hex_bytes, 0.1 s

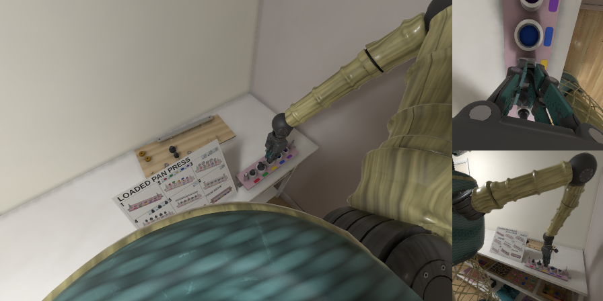R 225 771 518, 0 100 0, 41 0 -91, 14. Base. Head -20 54. Camera 853, 0 81 58, 100 0 0

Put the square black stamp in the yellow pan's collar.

80580081B800800800EC0800800800800800
